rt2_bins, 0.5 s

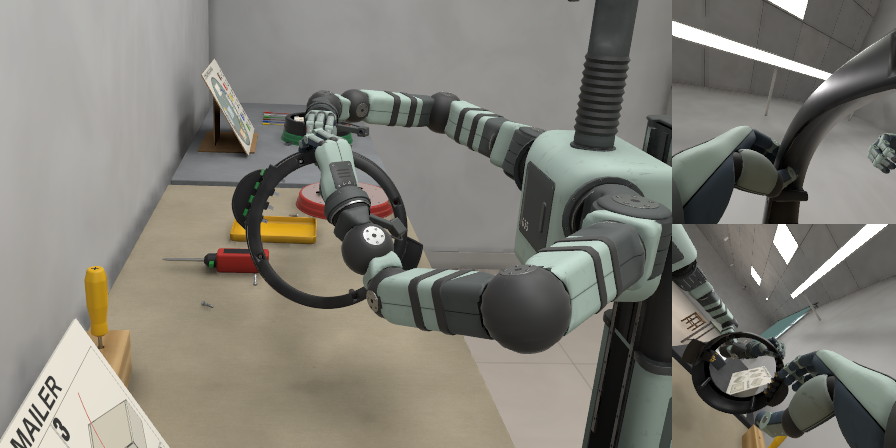R 472 -154 295, 6 74 -67, 5 67 74, 48, tips 13 9 104, 18 70 105, 3 70 105, -11 70 102. L 489 42 348, 46 -89 -3, -1 3 -100, 0, tips 13 -35 103, 17 -45 104, 3 -46 104, -10 -43 101. Base. Camera 510 1124 611, -5 -94 -33, -100 4 5

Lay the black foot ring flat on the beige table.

0 129 125 127 128 128 128 102 128 128 128 128 128 128 128 128 128 128 128 128 129 125 128 128 128 128 255 128 128 128 128 128 128 128 128 128 128 128 128 126 134 129
